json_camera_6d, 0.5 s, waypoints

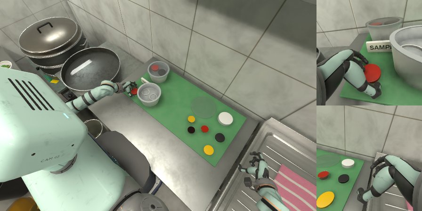R 365 226 609, -25 -6 97, 77 -61 16, 40, tips 13 3 97, 13 75 97, 5 37 63. L -152 -94 964, 58 49 64, -20 86 -47, 40, tips 13 -4 97, 13 -75 97, 5 -37 62. Base. Camera 803, -3 -49 -87
{"right": {"position": [0.365, 0.226, 0.609], "rotation": [-0.581, -0.788, -0.205, 0.774, -0.613, 0.161], "gripper": 0.040, "thumb": [0.013, 0.003, 0.097], "index": [0.013, 0.075, 0.097], "middle": [0.005, 0.037, 0.063]}, "left": {"position": [-0.152, -0.094, 0.964], "rotation": [0.787, -0.146, -0.600, -0.202, 0.857, -0.474], "gripper": 0.040, "thumb": [0.013, -0.004, 0.097], "index": [0.013, -0.075, 0.097], "middle": [0.005, -0.037, 0.062]}, "base": [0.000, 0.000, 0.000]}

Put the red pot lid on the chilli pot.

{"right": {"position": [0.364, 0.226, 0.609], "rotation": [-0.581, -0.788, -0.205, 0.774, -0.613, 0.161], "gripper": 0.040, "thumb": [0.013, 0.003, 0.097], "index": [0.013, 0.075, 0.097], "middle": [0.005, 0.037, 0.063]}, "left": {"position": [-0.152, -0.092, 0.968], "rotation": [0.788, -0.146, -0.598, -0.202, 0.856, -0.475], "gripper": 0.032, "thumb": [0.013, -0.009, 0.091], "index": [0.012, -0.070, 0.091], "middle": [0.005, -0.037, 0.062]}, "base": [0.000, 0.000, 0.000]}
